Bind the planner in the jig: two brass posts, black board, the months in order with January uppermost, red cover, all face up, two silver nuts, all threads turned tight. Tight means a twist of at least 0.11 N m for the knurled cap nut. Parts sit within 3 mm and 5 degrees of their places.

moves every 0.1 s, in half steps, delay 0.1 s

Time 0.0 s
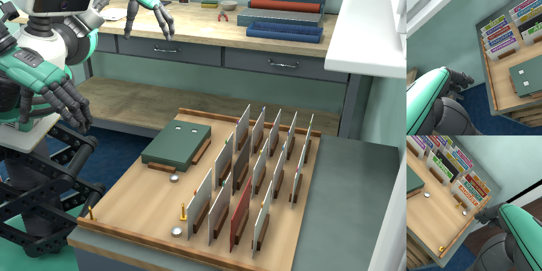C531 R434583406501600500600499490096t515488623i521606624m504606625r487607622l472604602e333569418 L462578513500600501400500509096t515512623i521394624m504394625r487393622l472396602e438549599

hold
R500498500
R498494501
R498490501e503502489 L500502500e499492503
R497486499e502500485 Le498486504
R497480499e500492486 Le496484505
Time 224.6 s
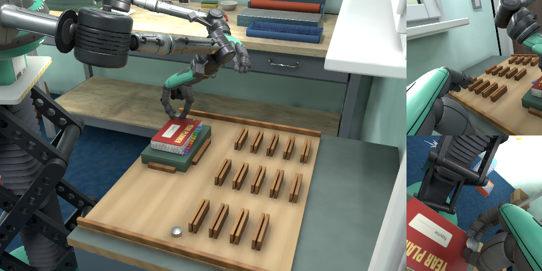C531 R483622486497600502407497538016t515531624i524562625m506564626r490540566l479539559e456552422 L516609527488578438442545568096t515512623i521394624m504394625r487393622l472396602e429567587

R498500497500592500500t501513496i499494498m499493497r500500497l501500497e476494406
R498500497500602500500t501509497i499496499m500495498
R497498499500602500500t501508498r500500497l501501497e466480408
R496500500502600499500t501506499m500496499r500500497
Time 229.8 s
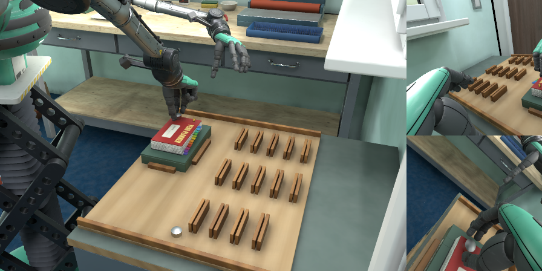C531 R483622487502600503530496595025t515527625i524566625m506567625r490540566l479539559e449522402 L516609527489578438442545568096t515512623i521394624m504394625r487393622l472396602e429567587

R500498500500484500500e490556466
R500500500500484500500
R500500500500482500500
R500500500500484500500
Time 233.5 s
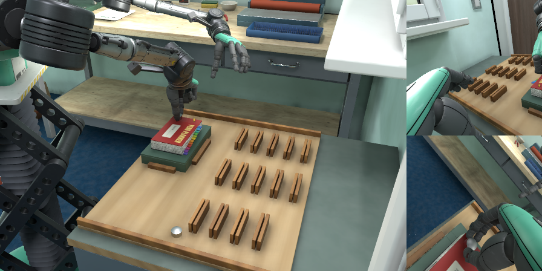C531 R483622486501600503507497600015t515533624i523562625m507564625r490540560l479539554e446540393 L516609527488578438442545568096t515512623i521394624m504394625r487393622l472396602e429567587

R498500501500540500500l500501498
R498500501500540500500t501505499i500498500m499496499e500474504
R496500500499542503500r499502499l500501499
R498500501501550502500l500501500
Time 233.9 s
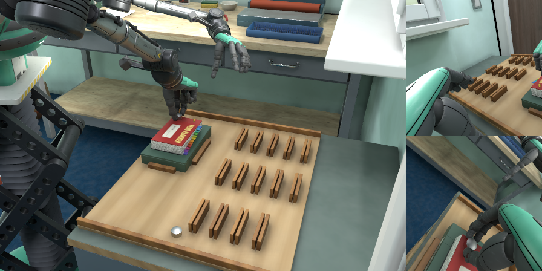C531 R482622486502600503536496593015t515533624i523562625m506564625r490541557l479540552e447531395 L516609527489578438442545568096t515512623i521394624m504394625r487393622l472396602e429567587

R500500500500556500500
R502500499499560498500
R501500502499576498500
R502500503499594498500t500504499r500500501e517548534
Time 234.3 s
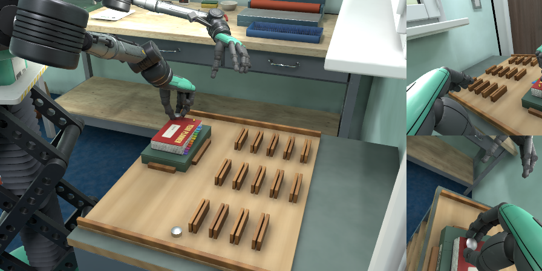C531 R482622486502600503569497572015t515533624i524562625m506564625r490542557l478541552e445541391 L516609527488578438442545568096t515512623i521394624m504394625r487393622l472396602e429567587

R502500503499602498500i500499499m500497499l501500501
R502498503499604498500t500503499r500500502e532540577
R501500502499604498500l500499501
R499500503499602498500t501505499e523542592
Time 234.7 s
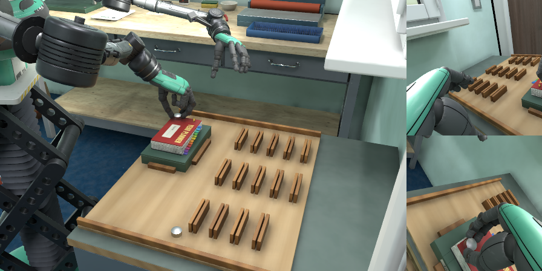C531 R482622487504600501600496507015t515532624i524562625m506564625r490542558l479541552e450551402 L516609527489578438442545568096t515512623i521394624m504394625r487393622l472396602e429567587

R499500503498602501500t501508498i499498500m500496498r500500499
R499500503498598501500t501510497i499497499m500495498r500500498l500501499e512530590
R499500503498582501500e512502575
R499498503498558501500t501508498r500501498l500501499e511484555
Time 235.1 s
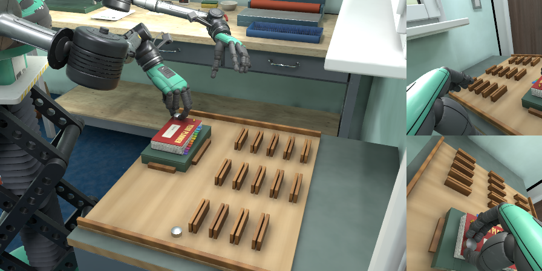C531 R482623487503600499577497437015t515533624i524562625m506564625r490542558l478541553e453560420 L516609527489578438442545568096t515512623i521394624m504394625r487393622l472396602e429567587

R500498500498532501500t501508498m500494498
Rt501509498i499496500l501500499
hold
hold
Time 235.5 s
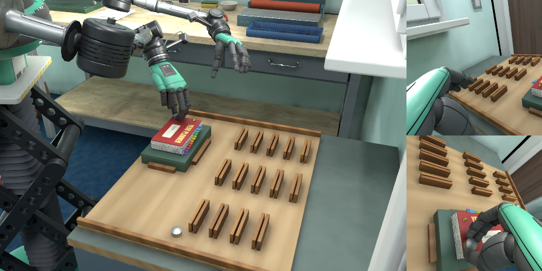C531 R483622487502600497557496418014t515533624i524561625m506563625r490543556l478542551e455558428 L516609527489578438442545568096t515512623i521394624m504394625r487393622l472396602e429567587

Rt500506498i500498499m500496499e504490502
Rt500502499i500499499m500499499
R498500501500498500500t500499500i500501500m500501500e504484502
R500498500500494500500t500499500i500502500m500501500e504478500
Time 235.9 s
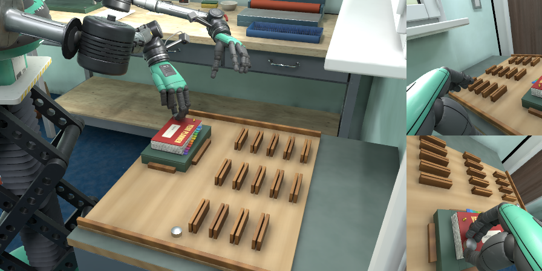C531 R482622487502600497557496418015t515532624i524562625m506564626r490543556l478542551e455557428 L516609527488578438442545568096t515512623i521394624m504394625r487393622l472396602e429567587

R499496498500478500500t500498500i500502500m500502500e504478488
R499496498500458500500t500498500i500503500m500502500
R499498498500432500500t500498500m500502500
R499498498501410502500t500497500i500502500m500501500r500499502l500499503
